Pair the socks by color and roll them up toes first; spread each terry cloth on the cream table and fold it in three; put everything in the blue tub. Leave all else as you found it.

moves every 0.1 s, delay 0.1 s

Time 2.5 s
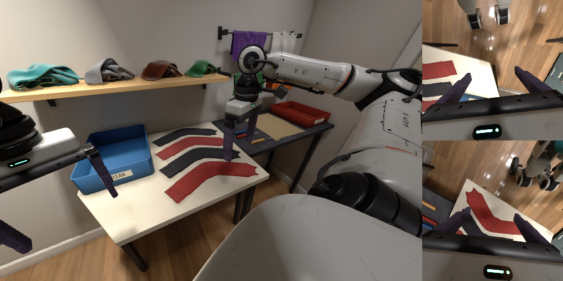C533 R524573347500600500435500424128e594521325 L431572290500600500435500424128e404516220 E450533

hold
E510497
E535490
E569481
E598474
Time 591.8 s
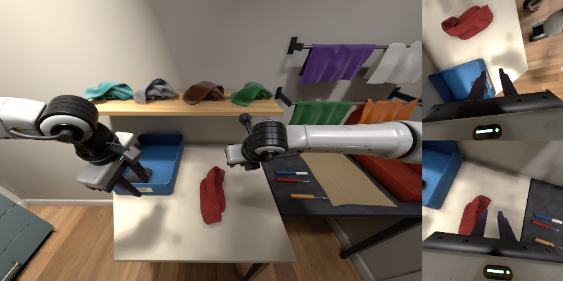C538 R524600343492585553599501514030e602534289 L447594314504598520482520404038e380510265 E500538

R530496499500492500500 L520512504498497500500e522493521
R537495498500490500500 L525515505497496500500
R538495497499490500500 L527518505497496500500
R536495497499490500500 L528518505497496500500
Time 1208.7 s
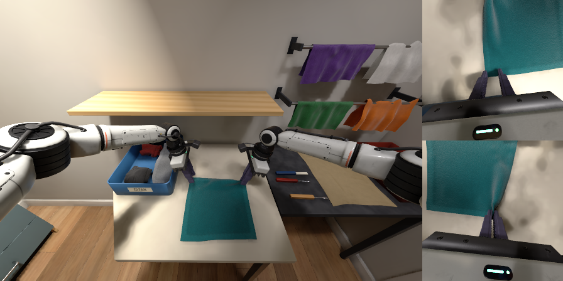C538 R535635347477597501502500600006e598552290 L478636354522597500498501400031e420543299 E500538

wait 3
R500500500500500500540
R500500501500500500540
R500500503500500499540
R500500504500500499540
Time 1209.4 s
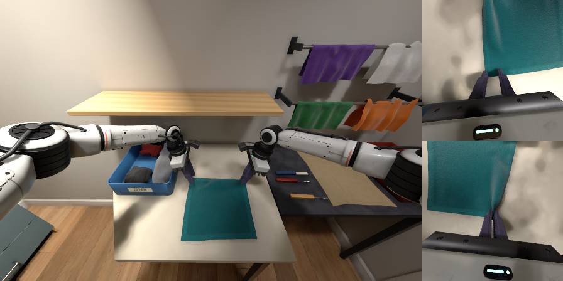C538 R536634348477597501502500600006e598552290 L478636354522597500498501400031e420543299 E500538

R500500504500500500540
R500499504500500500537
R500500504
R500500504
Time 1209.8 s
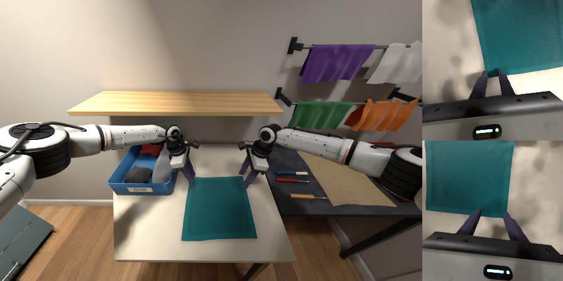C538 R536634349478597501502500600066e596552291 L478636354522597500498501400031e420543299 E500538

R500500503
R500499502
hold
hold
hold
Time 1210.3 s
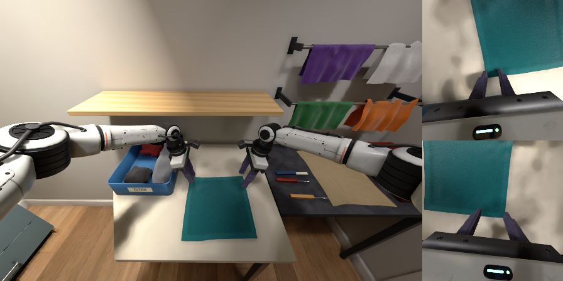C538 R536634351478597501502500600066e595552292 L478636354522597500498501400031e420543299 E500538

R499501502500500500465
R499501504 L500500501499499500500
R499502506499499500500 L500501501
R499503507500498500500 L501502500500499500500
R498504507500498500500 L501502501500498500500
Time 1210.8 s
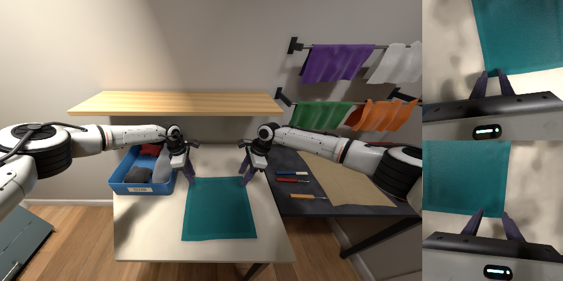C538 R535635352478597500501500600045e593552293 L478636354522597499499500400031e421543299 E500538

R499504506 L500502501500498500500
R499504504500499500500 L500503500
R499505503500498500500 L500503500500499500500
R500505503 L500504500
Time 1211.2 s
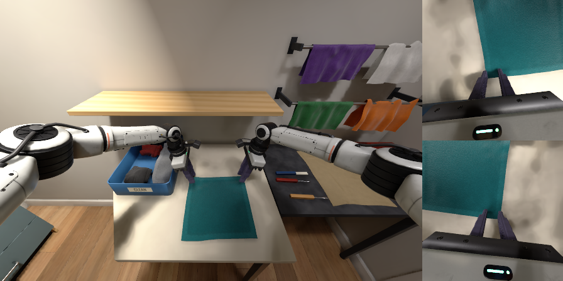C538 R535636355478597499499501600031e590554294 L479637354523597500501500400031e421543299 E500538

R500506502 L500505500
R500507501 L500506500
R500507500 L500506500
R500506500 L501505500
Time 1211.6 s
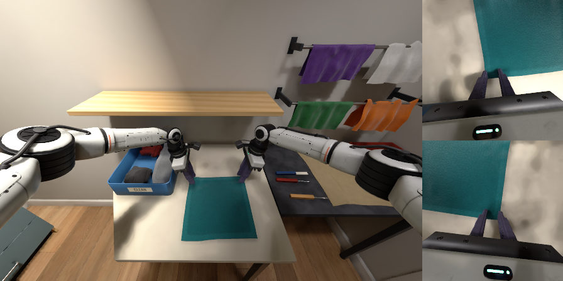C538 R535639356477597499498501600031e588555294 L479639354523597500502500400031e421545299 E500538

R500505500 L501504500
hold
hold
hold
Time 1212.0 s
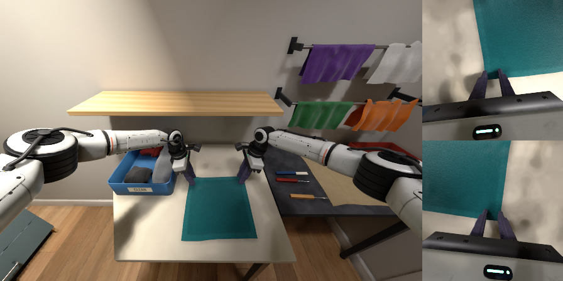C538 R534641356478597499498501600031e587556294 L479641354523597500502500400031e422546299 E500538

R500501500 L500501500
R500503500 L500503500
R500504500 L500504500
R500503500 L500504500
R500504500 L500505500
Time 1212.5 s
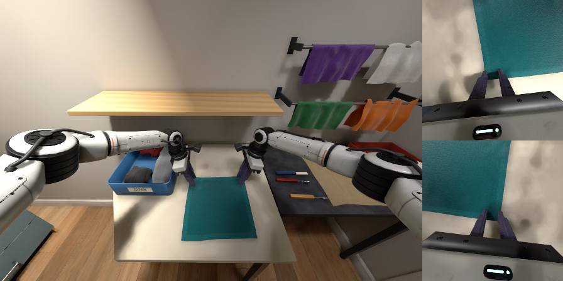C538 R535642356478597499498501600031e587557294 L479642354523597500502500400031e422546299 E500538

R500505500 L500506500
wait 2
R500504500500500500497 L500506500500500500497
L500505500500500500496
R500505500 L499505500500500500508
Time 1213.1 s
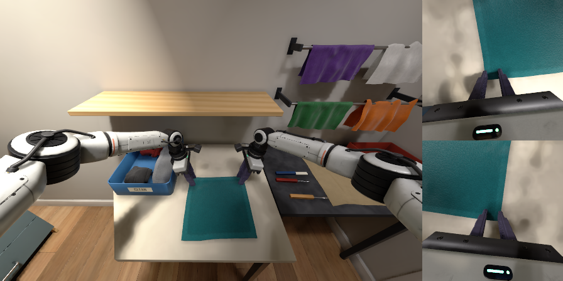C538 R535642356478597499498500600031e587557295 L479642355523597500502500400031e422547300 E500538

R500505500500500500497
L500505499499500500497
R500505500500500500497
hold
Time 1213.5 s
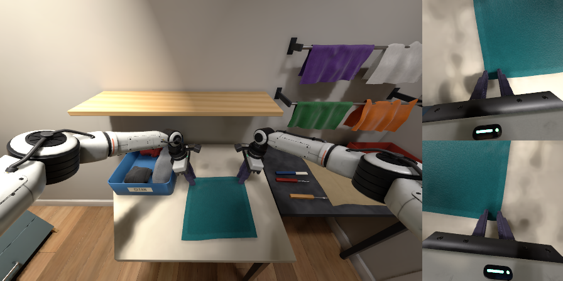C538 R534642356477597500498500600025e587557294 L479642355523597500502500400028e422547300 E500538

R501504500499500500497 L499505499500500500508
L499505500500500500497
R500505500500500500497
hold
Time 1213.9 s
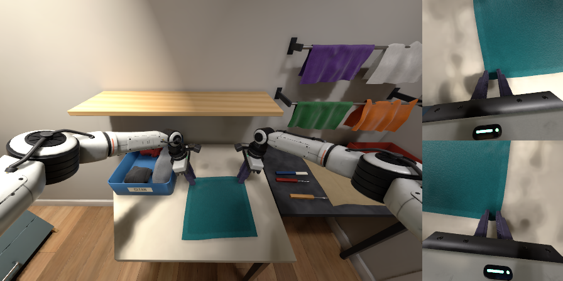C538 R534642356477597499498501600020e587557295 L479642355523597501502500400025e422547299 E500538

R501504500500500500497
L500506499499500501497
R500505500500500500497
L500505499500500500497
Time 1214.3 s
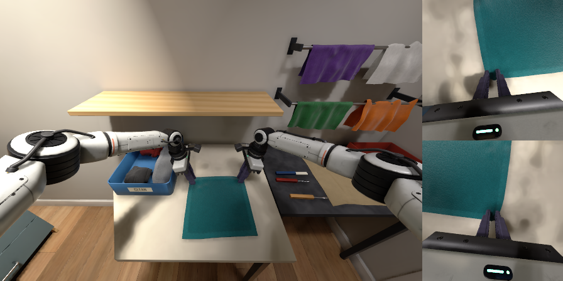C538 R534642356477597499498500600014e587557294 L479642355523597500502500400019e423547299 E500538

R501505500500500500497
L499505499500500500497
R501505500499500499497
L499505499499500500497
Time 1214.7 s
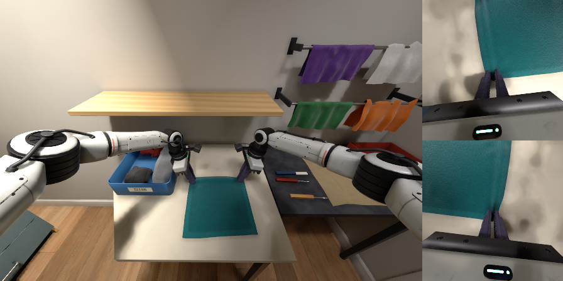C538 R534642356477597500498500600008e587557294 L479642355523597501502500400014e422547299 E500538

R501504500
L499505500499500500497
R501505500
R501505500500500500508 L499506499500500501497
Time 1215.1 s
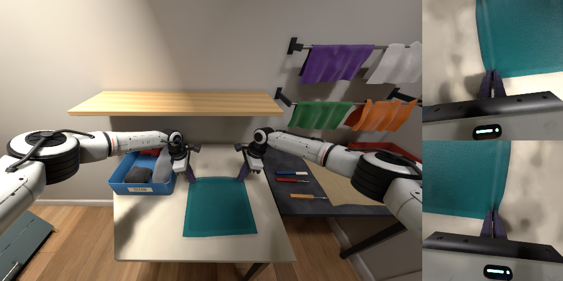C538 R534642356478597499498500600004e587557295 L479642355523597500502500400007e422547299 E500538

hold
R501506500
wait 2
L500506499499500500508
hold
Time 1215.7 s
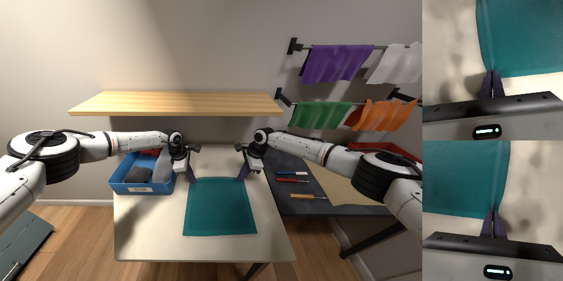C538 R534642356477597499498500600005e587557295 L479642355523597501503500400004e422547300 E500538

hold
hold
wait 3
R501506500500501500504 L499506499500501500504
hold
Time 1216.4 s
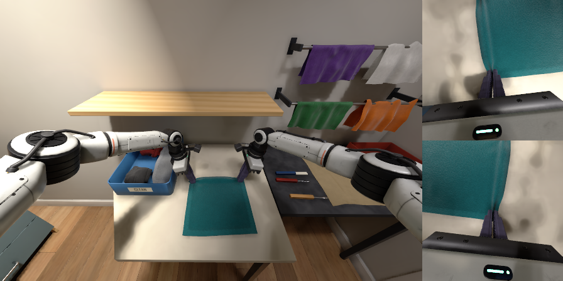C538 R534642356477597499498500600005e587557295 L479642355523597501503500400005e422547300 E500538

hold
hold
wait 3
R501502499 L500502499500500501500
R501497499502500499500 L500497498501500501500
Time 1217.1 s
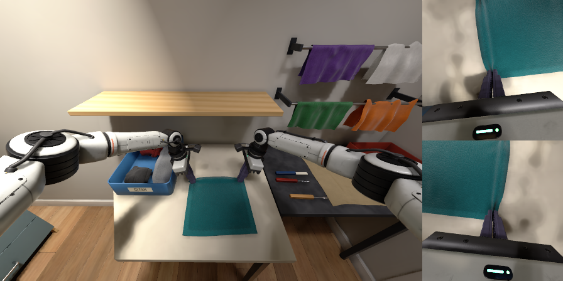C538 R534642356477597500498500600004e587557294 L479642355523597501502500400004e422547299 E500538

R500491497504499500500 L500491497503500501500
R500485495505499500500 L499485495505500501500
R501484493508500500500 L499484493508500501500
R501486490510500500500 L500486491510500500500
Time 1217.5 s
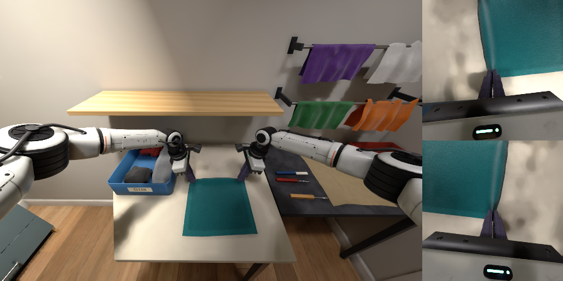C538 R534638354478597505497495600004e592555292 L479638353522598505502505400004e418542298 E500538

R501489488510500500500 L500489488510500500500
R500491487510500501500 L500491486510500500500
R500494485510500501500 L500494485509500500500e488486494
R501496484510500500500 L500495484509500500500e485495493
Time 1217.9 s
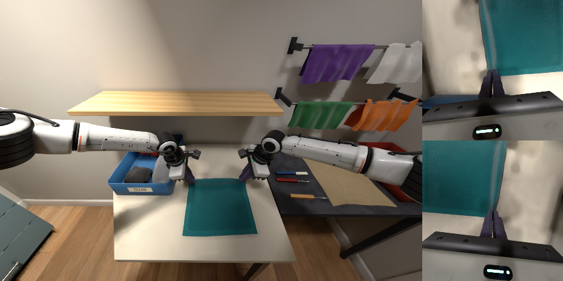C538 R535633349478595520498479598004e604552286 L479633348521595521502521402004e411532296 E500538

R501497484509500500500 L500497484510500501500e487499494
R500499484509500500500 L500499484510500501500e492498496
R500503484509500500500 L500502484509500500500
R500505485509500500500 L501504485509500500500
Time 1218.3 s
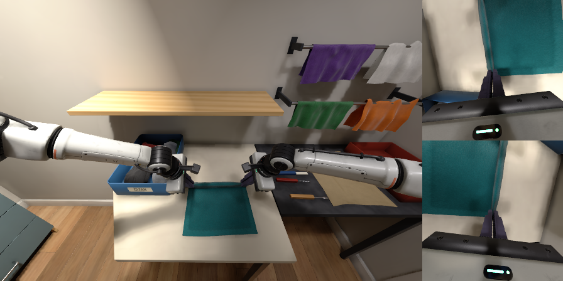C538 R535632342477591534498465594004e612551280 L479632341521591535502535406004e406530293 E500538

R501506485508500500500 L500507486508500500500
R501508485508500501500 L500508487508500500500
R500510486507499501500e508518485 L501509487507500500500
R500511488505500500500e505520487 L501511488505500500500
